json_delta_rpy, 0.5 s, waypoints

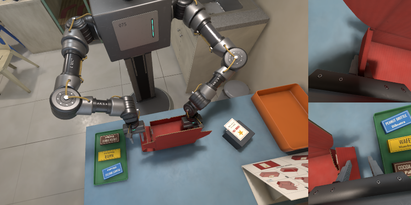R 529 -167 848, 41 -5 -91, -12 -99 0, 49. L 565 158 778, 36 -4 -93, -12 -99 0, 9. Base. Camera 810 -104 1717, -48 10 -87, 31 95 -6

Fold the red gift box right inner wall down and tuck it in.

{"right": {"position": {"x": 8.4, "y": 59.9, "z": 9.5}, "rotation": {"roll": 0.0, "pitch": 0.4, "yaw": 0.0}, "grip": 0.64}, "left": {"position": {"x": 3.2, "y": 0.2, "z": -7.6}, "rotation": {"roll": -0.1, "pitch": -3.0, "yaw": -0.2}, "grip": 0.07}}
